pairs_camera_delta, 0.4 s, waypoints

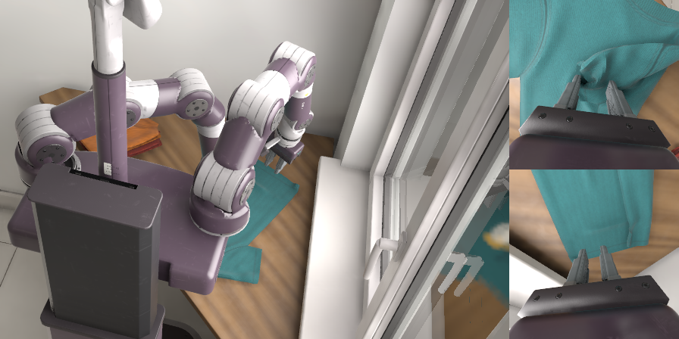R 53 -14 1982, -23 55 80, -76 -62 21, 24. L -133 142 1941, -18 72 67, -87 -44 23, 48. Base. Camera 1604, 12 -64 -76

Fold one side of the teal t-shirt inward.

R: position x=+0 y=+0 z=+0 | L: position x=+4 y=-1 z=-4 rotation rx=-0.3 ry=-0.1 rz=+0.1 grip=+1 | base forward=+0 left=+0 turn_left=+0.0
